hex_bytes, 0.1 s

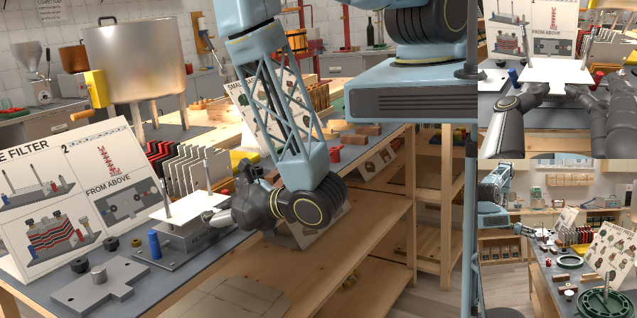R -102 392 871, -73 28 62, 65 0 76, 25, tips 0 -26 175, 30 99 175, 0 23 178, -30 100 175. Base. Camera 472, -4 30 95, 99 13 0

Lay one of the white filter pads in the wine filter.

7BE804812800800800EE8800800800800800800800800800800800800800800800
